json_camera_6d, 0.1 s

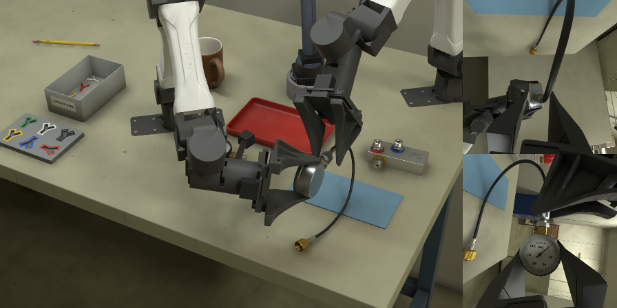R 131 38 1281, 99 14 -1, 13 -92 -38, 62. L 167 7 1328, -29 90 -33, 84 7 -53, 40. Camera 969, -3 -78 -62
{"right": {"position": [0.131, 0.038, 1.281], "rotation": [0.067, -0.370, 0.927, 0.129, -0.918, -0.375], "gripper": 0.062}, "left": {"position": [0.167, 0.007, 1.328], "rotation": [0.457, 0.433, 0.777, 0.842, 0.071, -0.535], "gripper": 0.040}}

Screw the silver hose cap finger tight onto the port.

{"right": {"position": [0.131, 0.038, 1.281], "rotation": [0.068, -0.369, 0.927, 0.130, -0.918, -0.375], "gripper": 0.057}, "left": {"position": [0.166, 0.006, 1.327], "rotation": [0.147, 0.341, 0.928, 0.860, 0.420, -0.291], "gripper": 0.040}}
